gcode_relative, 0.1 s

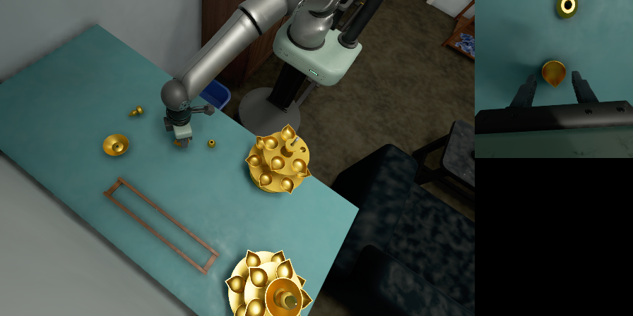R 700 -98 59, 0 0 -100, 60 80 0, 55. Camera 968 187 808, -39 -12 -91, -58 80 15

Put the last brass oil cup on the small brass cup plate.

G91 G1 X0.0 Y0.0 Z-10.1 A-0.2 B0.0 C0.2 S55.1
